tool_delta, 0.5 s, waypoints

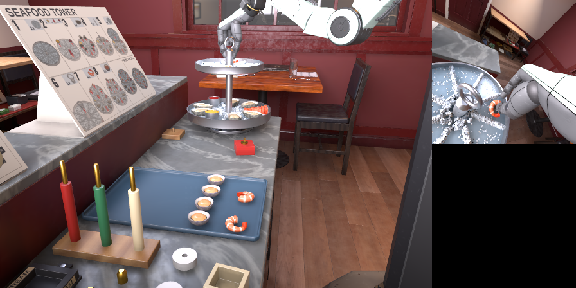R 50 148 1318, -1 100 2, -77 -2 64, 5, tips 19 39 149, 21 73 150, 8 53 86, -13 49 78. Base. Camera 404, 0 36 93, 100 0 0

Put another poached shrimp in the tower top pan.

R500499489500500500501t500500500i499500500m500500503r500500500 B500500500
